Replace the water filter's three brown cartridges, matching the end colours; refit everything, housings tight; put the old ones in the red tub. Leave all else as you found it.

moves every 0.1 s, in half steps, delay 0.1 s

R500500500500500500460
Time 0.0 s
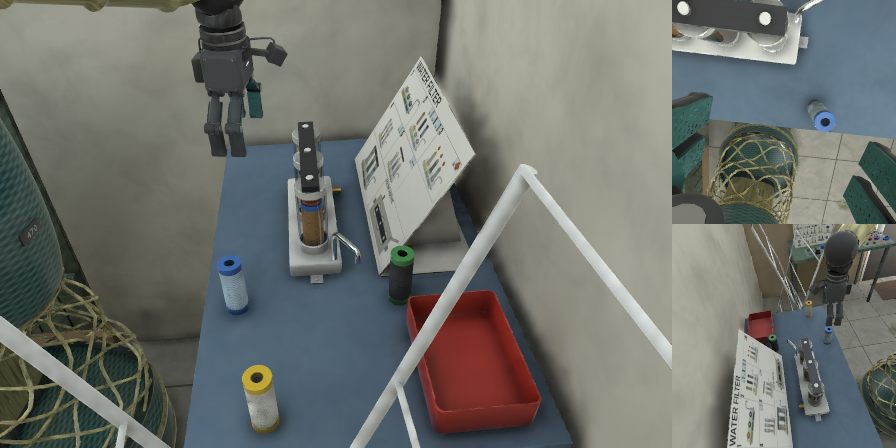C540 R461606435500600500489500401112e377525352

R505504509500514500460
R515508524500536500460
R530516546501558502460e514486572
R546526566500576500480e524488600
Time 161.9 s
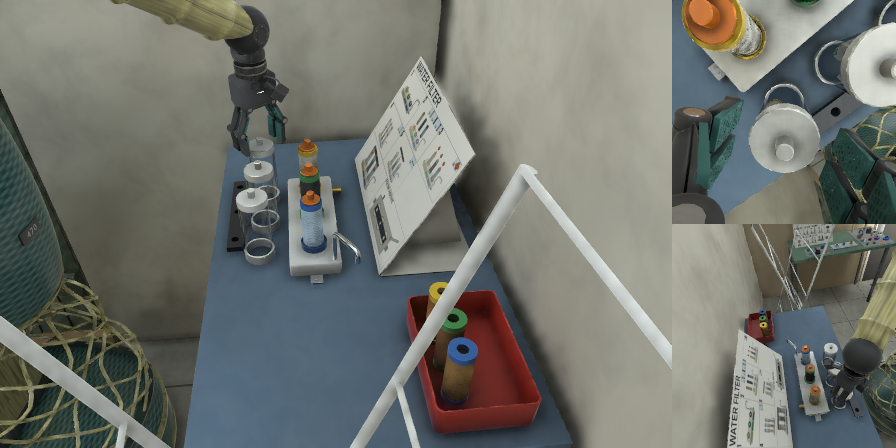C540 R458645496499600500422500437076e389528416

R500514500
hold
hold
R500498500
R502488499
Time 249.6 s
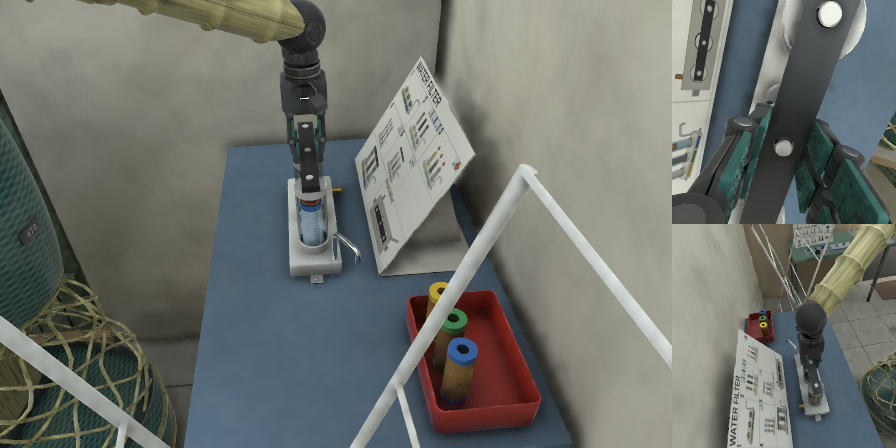C540 R485634469500600500400500492032e397531400

hold
hold
hold
R498498501
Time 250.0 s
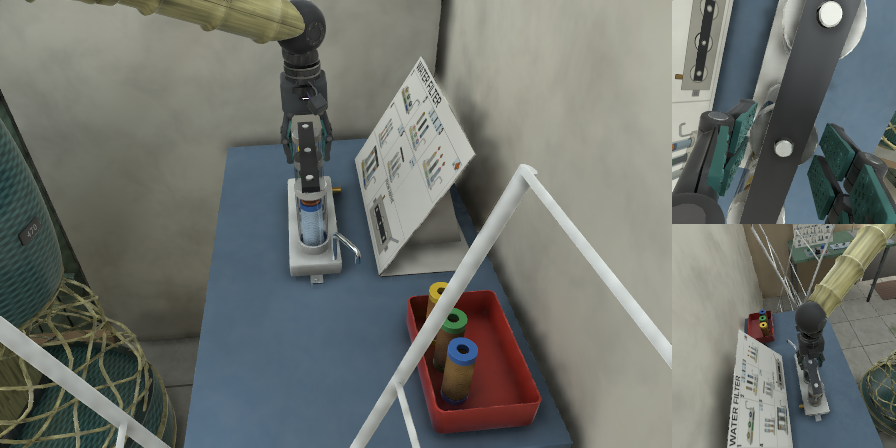C540 R485634469500600500400500492056e397531400

R500488500
R498472501
R494452500
R485438499500500500524
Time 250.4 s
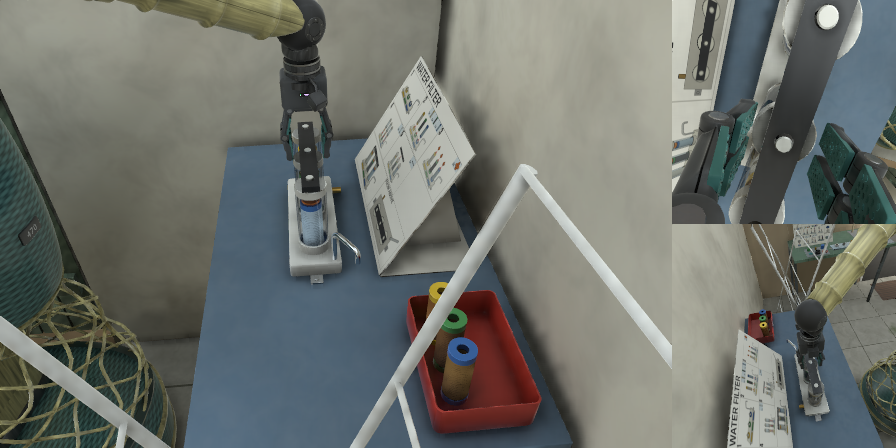C540 R485631469500600500400500492056e396530400

R461440498e458468486
R432452495e447460477
R421464493e440458477
R423476492e443462478
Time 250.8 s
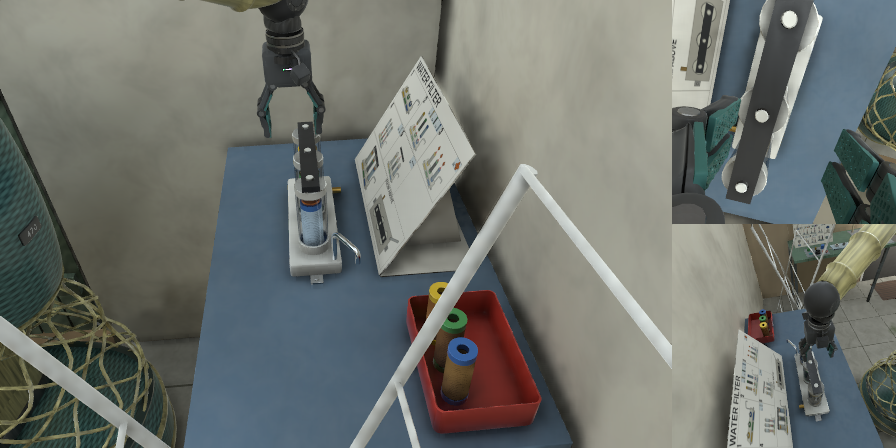C540 R477619469500600501400500492080e387523397

R438486495498500501500e456474484
R459492498e472484489
R480496499
hold
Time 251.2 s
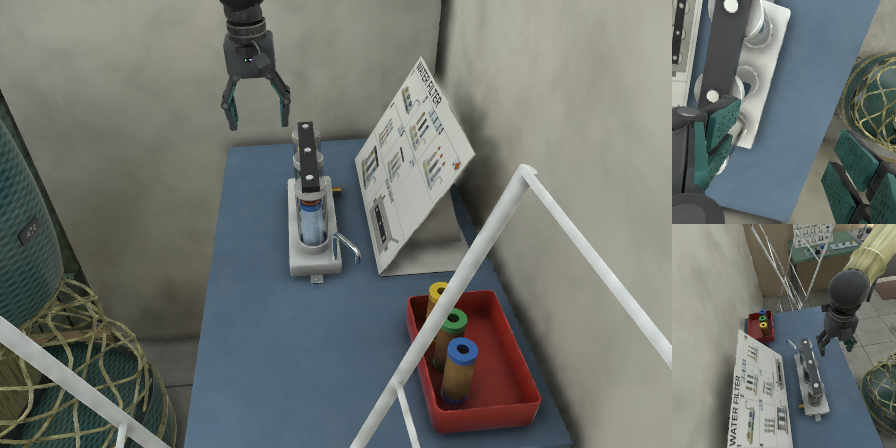C540 R463615468501600500400501492080e377517394

hold
hold
R498500501
hold
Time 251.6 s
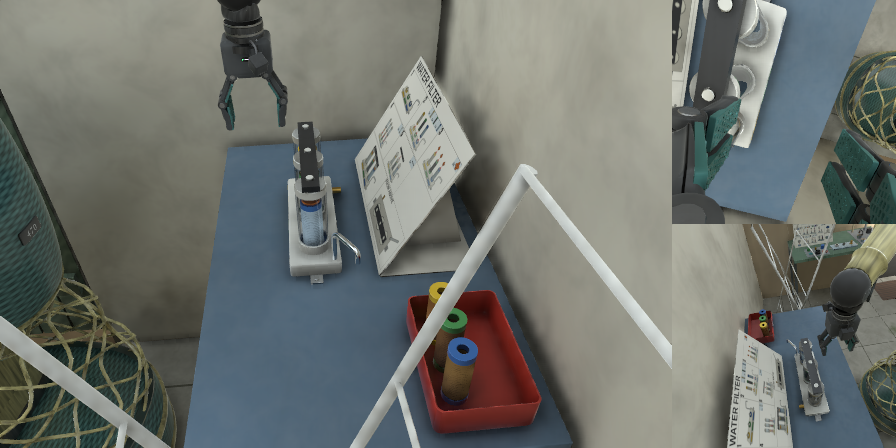C540 R463615468500600500400500492080e377517393

hold
hold
hold
hold
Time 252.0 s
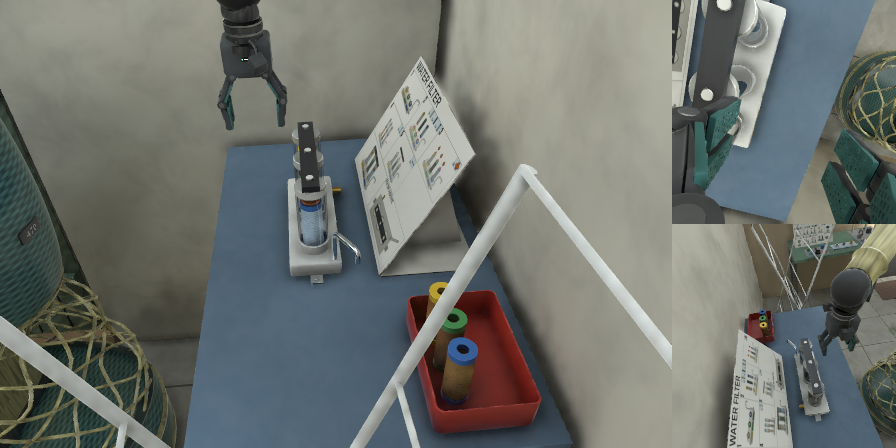C540 R462615468500600500400500492080e377517393

hold
hold
hold
hold
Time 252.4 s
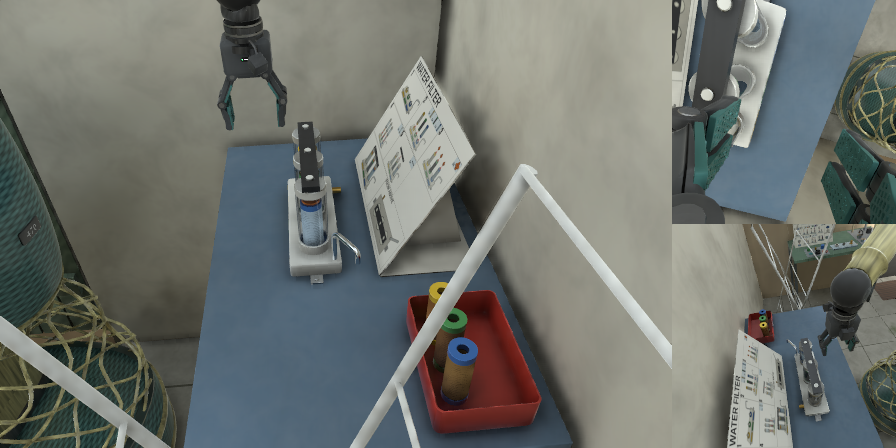C540 R463615468500600500400500492080e377517393

done
